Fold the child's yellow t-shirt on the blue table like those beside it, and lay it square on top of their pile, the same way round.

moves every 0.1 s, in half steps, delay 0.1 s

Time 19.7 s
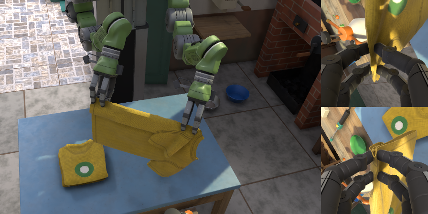C543 R465697454480579443526561575000t517495647i518510646m482510647r482494648e448694544 L539697428479579443526561575000t519505647i518489647m482493648r482510647e542687529

R493484510493510503500 L485482484494510501500
R495488506496508502500 L488486489494506501500
L494490495497504500500
R498496503
hold
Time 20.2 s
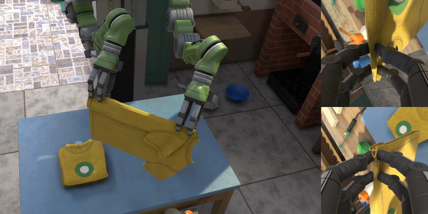C543 R463693455474577441531564570000t517495647i518510646m482510647r482494648e449694544 L535693423474577441531564570000t519505647i518489647m482493648r482510647e542684526

hold
L500498503
hold
hold
hold
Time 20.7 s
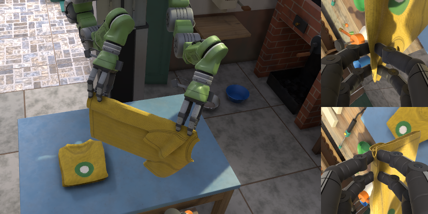C543 R463693455474577442531564570000t517495647i518510646m482510647r482494648e449694544 L535693423474577441531564570000t519505647i518489647m482493648r482510647e542684526

hold
R500498503498500499500
hold
hold
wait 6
R501506506 L501506506
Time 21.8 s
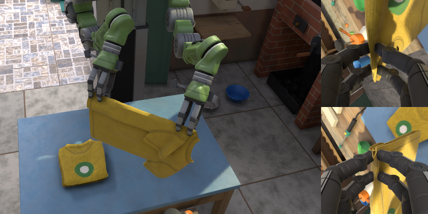C543 R463693455474577441531564570000t517495647i518510646m482510647r482494648e449694544 L535693423474577441531564570000t519505647i518489647m482493648r482510647e542684526

R503514507e502518497 L503514507e502504501
R503520512 L506520512
R507524517e502530501 L507524517e503508507
R510526524 L510524524
R512524528 L510524530
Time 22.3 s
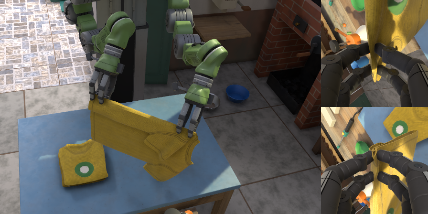C543 R464698458474576441531564570000t517495647i518510646m482510647r482494648e449699545 L537698425474577442531564570000t519505647i518489647m482493648r482510647e542686529

R513524534 L513522534
R514524535 L514522535
R513524534 L515524533
R512524531 L512524531
R510526530 L510526530
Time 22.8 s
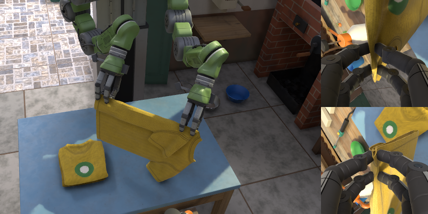C543 R467705466474576441531565570000t517495647i518510646m482510647r482494648e447703551 L540705433474577441531564570000t519505647i518489647m482493648r482510647e543694536

R512526528 L512526531
R512526531 L513526529
R512526531 L513526529
R512526531 L512526531
R512526528 L510524530
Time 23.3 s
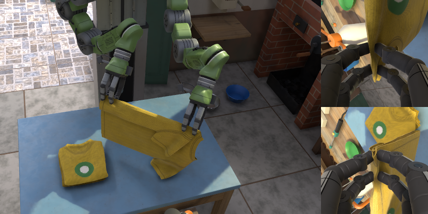C543 R471712473474576441531565570000t517495647i518510646m482510647r482494648e443706556 L543712441474577441531564570000t519505647i518489647m482493648r482510647e544700543

R512526528 L512526528
R510528530 L512526528
R510526530 L510526530
R510526530 L510526530
R512526528 L513526529
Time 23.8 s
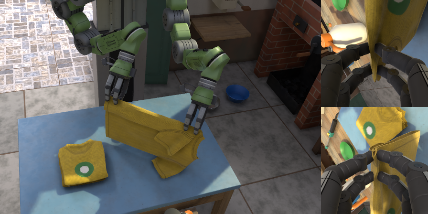C543 R474719480474576441531565570000t517495647i518510646m482510647r482494648e439709560 L546719448474577441531564570000t519505647i518489647m482493648r482510647e544706550

R512528528 L513528529
R512528528 L512528528
R512528528 L510528527
R510526527 L510526527
R510524524 L510522524
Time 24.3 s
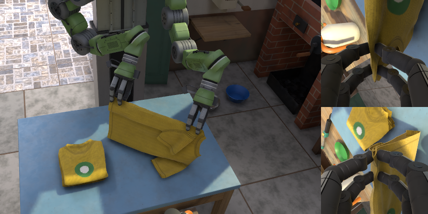C543 R477726487474576441531565570000t517495647i518510646m482510647r482494648e436711563 L550726455474577441531564570000t519505647i518489647m482493648r482510647e544711557

R508518520 L508518520
R504512515 L505514514
R501506508 L501506508
hold
L499498502
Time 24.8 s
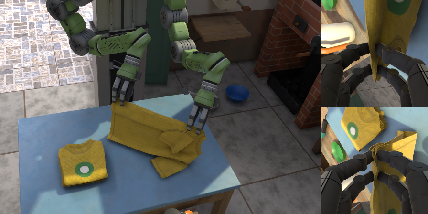C543 R479730491474576441531564570000t517494647i518510646m482510647r482494648e434713563 L551730459474577441531564570000t519505647i518489647m482493648r482510647e544714561

hold
hold
hold
hold
hold
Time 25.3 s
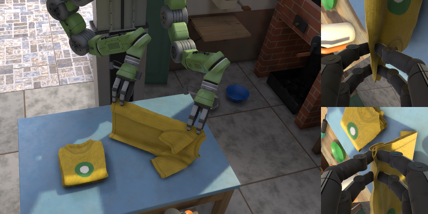C543 R479730491474577441531564570000t517494647i518510646m482510647r482494648e434713563 L551730458474577441531564570000t519505647i518489647m482493648r482510647e544714561

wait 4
R503504507 L503502507
R503508512 L503508512
R506514519 L507514517
R506518522499500502500 L508518520497500500500
R510522524 L510520524
